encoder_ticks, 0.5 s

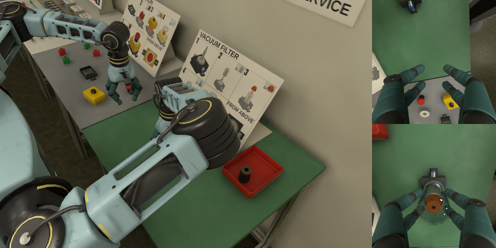R joints 109 11 -121 90 -69 64 74, 460 -14 94, 0 0 -100, -100 9 0, 38, tips 19 -27 131, 19 27 131, -19 26 131, -19 -27 131. L joints 103 55 -101 111 -83 87 -142, 446 213 162, 0 0 -100, -95 30 0, 34, tips 19 25 131, 19 -25 131, -19 -25 131, -19 25 131. Torso joints 725. Base. Camera 105 -465 762, 48 52 -71, 75 -66 2
3293,2174,668,3076,1262,2775,2892,38,19,-27,131,19,27,131,-19,26,131,-19,-27,131,3220,2677,894,3313,1101,3034,428,34,19,25,131,19,-25,131,-19,-25,131,-19,25,131,725,0,0,2048

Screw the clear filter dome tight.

3364,2125,579,3077,1366,2706,3713,23,19,-16,128,19,8,125,-19,7,125,-19,-8,125,3220,2678,894,3314,1101,3034,429,34,19,26,131,19,-26,131,-19,-24,131,-19,25,131,725,0,0,2048
